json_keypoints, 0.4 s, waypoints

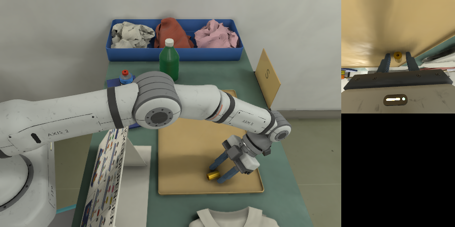R 634 -95 19, -68 -4 -74, 6 -100 0, 40. Base. Camera 365 -398 720, 22 62 -75, 95 -32 1
{"arm": {"points": [715.1, -90.0, 107.0, 632.2, -65.0, 18.7, 635.6, -124.9, 18.9]}, "base": [0.0, 0.0, 0.000]}

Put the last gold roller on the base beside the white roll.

{"arm": {"points": [713.4, -90.3, 104.6, 632.0, -77.2, 15.5, 634.0, -113.1, 15.6]}, "base": [0.2, 0.0, 0.000]}
